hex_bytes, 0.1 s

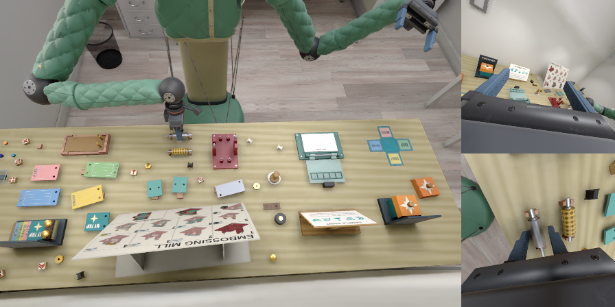R -171 892 501, 1 97 -26, 5 -26 -96, 39. L 578 525 649, -41 7 -91, -87 -33 36, 110. Base. Camera 1722, 3 91 42, 100 -4 0

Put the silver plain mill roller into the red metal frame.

7FF7FD814800800800A41800800800800800800000800800800
